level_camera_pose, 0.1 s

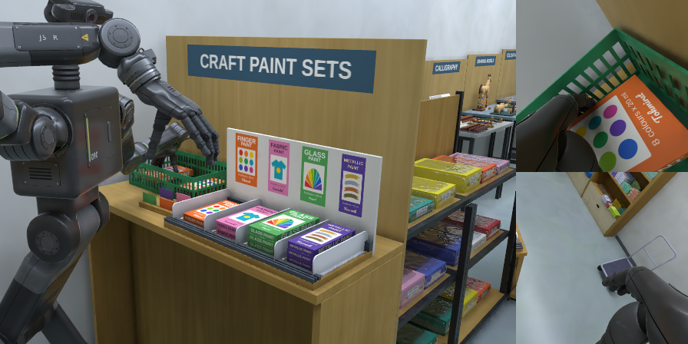R -137 207 877, 0 100 0, 99 0 -14, 96, tips 15 -12 123, 21 106 124, 4 106 125, -13 107 122, -28 104 102. L -384 572 2065, 1 100 -1, 71 -1 -70, 96, tips 16 16 120, 21 -113 119, 4 -113 121, -12 -112 118, -29 -106 101. Base. Camera 613, 0 26 97, 100 -2 0
R466552469500600500599500486096t500500500i500500500m500500500r500500500l500500500 L404643766501600499571499430096t500500500i500500500m500500500r500500500l500500500 B500500500

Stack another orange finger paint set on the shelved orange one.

L404635766501600500571499430096t498485504i500512504m500505501r501504501l501501501
